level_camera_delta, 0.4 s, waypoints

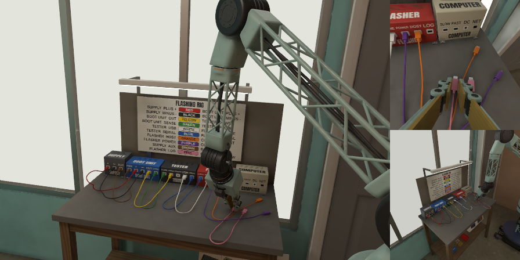R 194 662 1124, 31 82 48, 85 0 -53, 16. Camera 694, 1 28 96, 100 -4 0

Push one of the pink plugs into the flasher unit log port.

R500454508501497500484
